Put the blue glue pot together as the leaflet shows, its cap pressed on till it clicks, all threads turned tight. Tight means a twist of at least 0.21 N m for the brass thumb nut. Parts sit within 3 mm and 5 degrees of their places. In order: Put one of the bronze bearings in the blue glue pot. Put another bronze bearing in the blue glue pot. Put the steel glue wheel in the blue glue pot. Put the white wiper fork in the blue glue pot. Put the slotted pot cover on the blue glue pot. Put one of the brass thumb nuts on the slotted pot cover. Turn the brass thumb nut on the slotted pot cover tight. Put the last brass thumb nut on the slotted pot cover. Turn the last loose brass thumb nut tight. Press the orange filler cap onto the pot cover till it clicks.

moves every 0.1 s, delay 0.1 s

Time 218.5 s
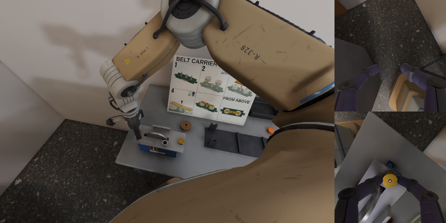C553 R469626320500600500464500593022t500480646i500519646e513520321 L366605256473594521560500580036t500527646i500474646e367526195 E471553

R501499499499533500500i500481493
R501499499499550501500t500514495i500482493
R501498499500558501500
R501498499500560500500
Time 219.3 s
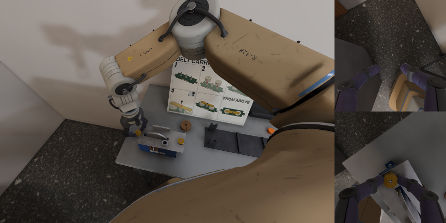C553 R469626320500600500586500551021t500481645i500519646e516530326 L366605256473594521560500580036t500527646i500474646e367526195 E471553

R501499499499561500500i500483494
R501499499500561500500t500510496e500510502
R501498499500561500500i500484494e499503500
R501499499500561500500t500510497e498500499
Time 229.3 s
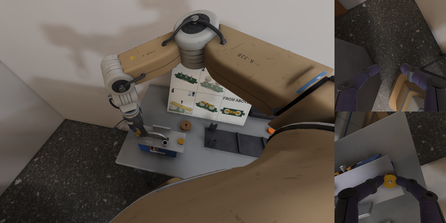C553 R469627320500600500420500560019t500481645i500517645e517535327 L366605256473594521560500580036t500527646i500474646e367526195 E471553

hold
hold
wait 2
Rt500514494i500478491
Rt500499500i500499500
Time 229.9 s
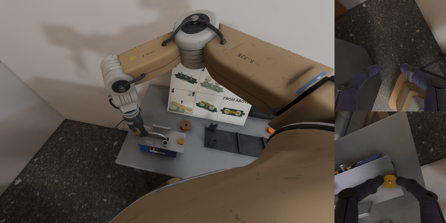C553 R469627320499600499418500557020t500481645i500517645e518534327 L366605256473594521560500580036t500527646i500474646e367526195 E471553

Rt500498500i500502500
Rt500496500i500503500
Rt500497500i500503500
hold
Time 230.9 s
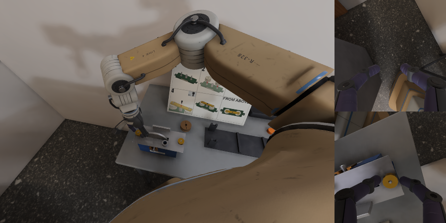C553 R469627320500600499418500558034t500475646i500525647e517535327 L366605256473594521560500580036t500527646i500474646e367526195 E471553

Rt500498501
R501496500t500498501
R501491500
R502483499t500499500
R503474499
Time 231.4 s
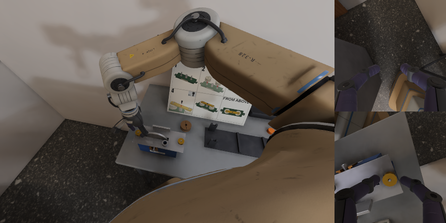C553 R468623320499600499418500558036t500473647i500526647e518532328 L366605256473594521560500580036t500527646i500474646e367526195 E471553

R507469502501495500500e506471500
R514470508501488501500e512470503
R524478514502478501500t500495500i500505500e523477510
R534488521503469502500e533483515
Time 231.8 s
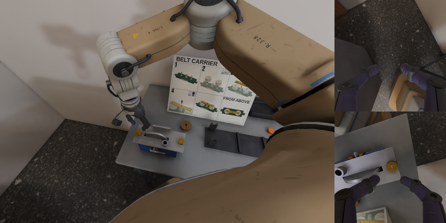C553 R474612323498600501410498543038t500472646i500526647e525522330 L366605256473594521560500580036t500527646i500474646e367526195 E471553

R543496527504461501500
R546500529505457501500
R547502530506456500500
R549504531507454498500
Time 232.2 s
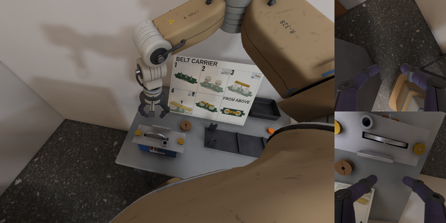C553 R492612336494600506401495484046t500468646i500530647e544517337 L366605256473594521560500580036t500527646i500474646e367526194 E471553

R548505531508455497500e541494506
R549505532508454496500e543497504
R546505530508458495500e544507504
R543505527508461495500e543515503
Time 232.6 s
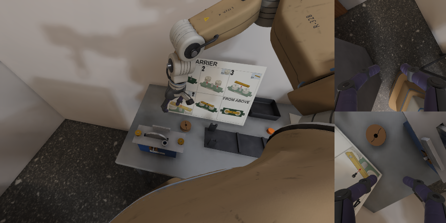C553 R511615349492599513431504428046t500468646i500530647e563517339 L366605256473594521560500580036t500527646i500474646e367526194 E471553

R535503521507469496500e534514501
R525502515505478497500e523508499
R513501508503488498500e511507500
R505500503502495499500
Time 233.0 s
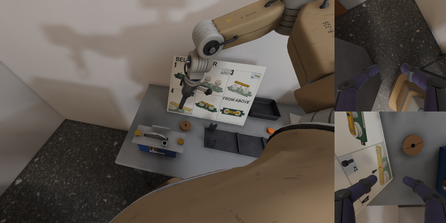C553 R521616356491598517459512409046t500468646i500530647e574521339 L366605256472594521560500580036t500527646i500474646e366526194 E471553

R502499500501499499500
R501499499
hold
B496499497
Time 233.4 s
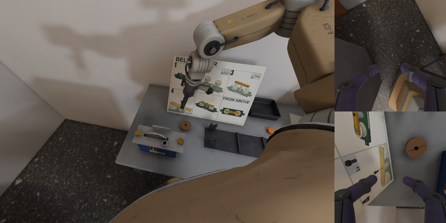C553 R522616356492598517460513409046t500468646i500530647e574521339 L366606256473594521560500580036t500527646i500474646e367526194 E471553

B486497488
R502498498 B471494475
B457491464
B447489456
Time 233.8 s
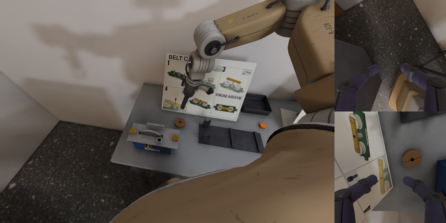C553 R523616355492598517460513409046t500468646i500530647e577521338 L367606255473594521560500580036t500527646i500474646e368526192 E471553

B443489453
B445490454
B452491460
B463492468
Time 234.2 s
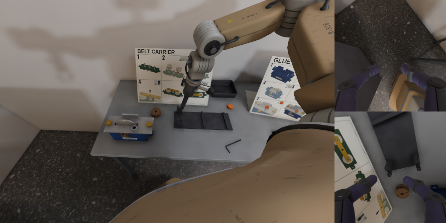C552 R521616357492598518460513409046t500468646i500530647e573521340 L366605256472594521560500580036t500527646i500474646e366526195 E471553

B478495481
hold
hold
hold
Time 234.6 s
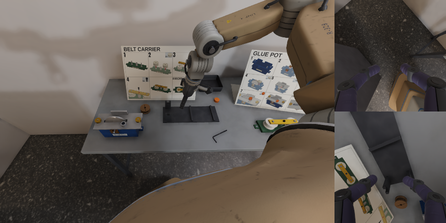C553 R521617357492598517460513409046t500468646i500530647e574522340 L366606256472594521560500580036t500527646i500474646e366526195 E471553

hold
hold
hold
hold
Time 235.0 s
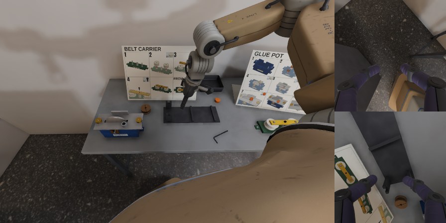C553 R522616356492598518460513409046t500468646i500530647e574521339 L366605256472594521560500580036t500527646i500474646e366526194 E471553

hold
R507500503501494499500
R517502507503486497500e512508499
R531505513506475494500e524510496
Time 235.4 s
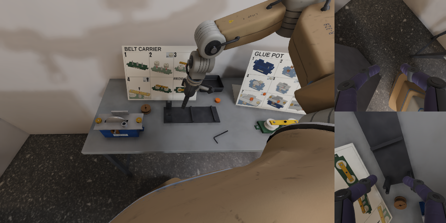C553 R525617358492598519469515406046t500468646i500530647e577523339 L366606256473594521560500580036t500527646i500474646e367526194 E471553

R542509519507464491500e534515493 L502498499
R549510524508457488500e537517490
R553511527509454485500e538519487
R555512527508453483500
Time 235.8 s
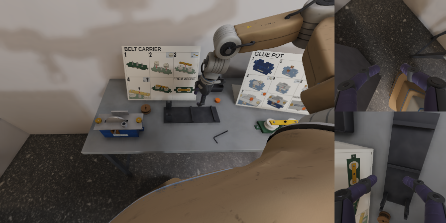C553 R543621368495597525529526408046t500468646i500530647e592529335 L366605256472594521560500580036t500527646i500474646e366526194 E471553

R556512527508452481500
R554511526507453480500e525513486
R553511526505454479500e521515487
R546515522504460481500
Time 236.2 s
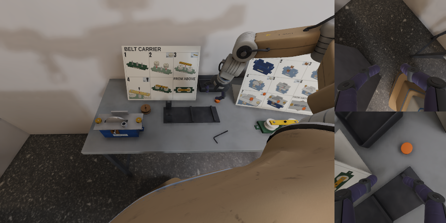C553 R567627380502595532586515451046t500468646i500531647e604535329 L366605256472594521560500580036t500527646i500474646e366526194 E471553

R536519517503468484500
R522518511502480489500e501511499
R510514505501490495500
R504508501501496498500
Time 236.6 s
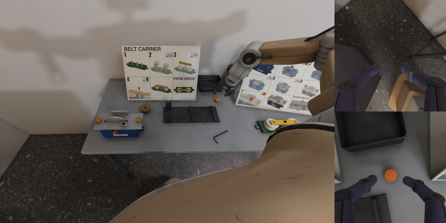C553 R578635386506593536598500481046t500468646i500531647e605539327 L366605256472594521560500580036t500527646i500474646e366526194 E471553

hold
hold
hold
hold
hold
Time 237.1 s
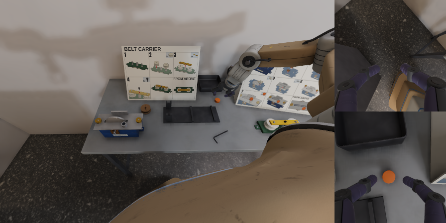C553 R578635386507593536598500482046t500468646i500531647e605540327 L366605256472594521560500580036t500527646i500474646e366526194 E471553

hold
R499498498
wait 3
R500503500
R500507501
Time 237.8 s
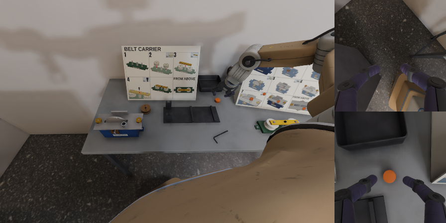C553 R577636386507593536598500482046t500468646i500531647e605540328 L366605256472594521560500580036t500527646i500474646e366526194 E471553

R500513501
R499517501
R499517500
R500514499
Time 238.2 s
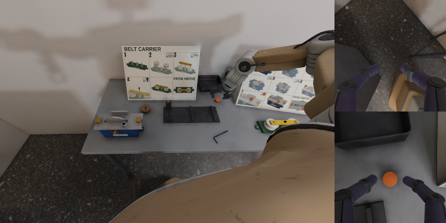C553 R577643386507593536598500482046t500468646i500531647e602543329 L366605256472594521560500580036t500527646i500474646e366526194 E471553

R500510499
R500506499t500507500i500493500
Rt500513500i500487500
Rt500513500
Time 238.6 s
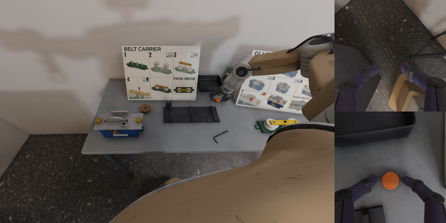C553 R577646386507593536598500482035t500474646i500526647e601544330 L366605256472594521560500580036t500527646i500474646e366526194 E471553

Rt500504499i500494499
R500499499t500507497i500488496
Rt500512495i500480492
Rt500513495
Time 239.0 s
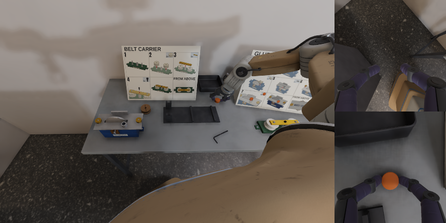C553 R577647386507593536598500482027t500478646i500521647e601544330 L366605256472594521560500580036t500527646i500474646e366526194 E471553

Rt500514495i500480492
hold
hold
R500492499
R499485498500499500500
